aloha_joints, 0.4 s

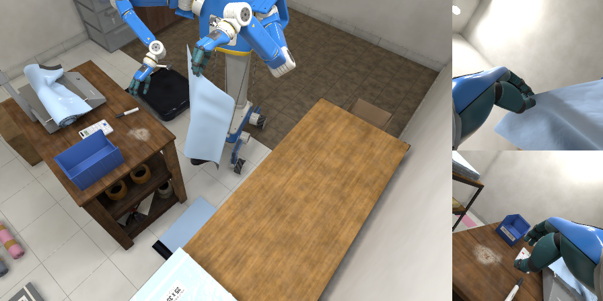R joints 79 75 -96 128 14 -71 108, 589 -229 966, 42 -8 -91, 89 -16 42, 47, tips 15 16 124, 21 78 125, 4 78 125. L joints 76 46 -17 89 45 -80 24, 709 178 1340, 52 -11 -85, -83 17 -53, 2, tips 15 -41 123, 21 -55 125, 4 -61 124. Torso joints 604. Base. Camera 1345 554 1967, -52 -22 -83, -41 91 1
[1.328, 0.806, -0.288, 1.550, 0.787, -1.402, 0.419, 0.02, 0.015, -0.041, 0.123, 0.021, -0.055, 0.125, 0.004, -0.061, 0.124, 1.387, 1.304, -1.681, 2.235, 0.252, -1.236, 1.889, 0.49, 0.015, 0.016, 0.124, 0.021, 0.078, 0.125, 0.004, 0.078, 0.125, 0.604, 0.000, 0.000, 0.000]

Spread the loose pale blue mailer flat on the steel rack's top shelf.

[1.328, 0.806, -0.288, 1.550, 0.787, -1.403, 0.418, 0.00, 0.016, -0.042, 0.123, 0.021, -0.053, 0.124, 0.004, -0.061, 0.124, 1.387, 1.305, -1.681, 2.235, 0.252, -1.236, 1.889, 0.49, 0.015, 0.016, 0.125, 0.021, 0.078, 0.125, 0.004, 0.078, 0.125, 0.604, 0.000, 0.000, 0.000]
